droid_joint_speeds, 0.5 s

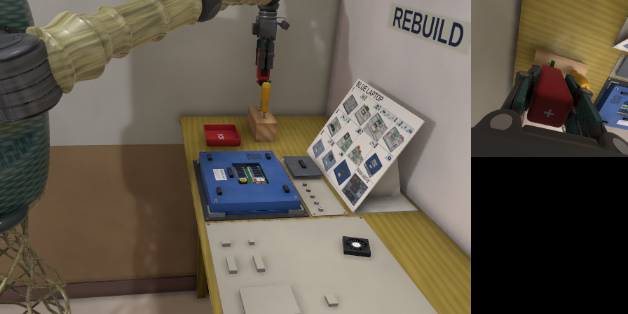R joints 105 -9 36 24 -33 -85 -120, 1023 41 244, 0 -1 -100, -61 -79 1, 41. Torso joints 690. Camera -240 -1053 607, 66 63 -40, 71 -71 5

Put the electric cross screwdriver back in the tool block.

[-0.06, 0.01, -0.03, 0.07, 0.00, 0.12, 0.02, 0.72, 0.000]
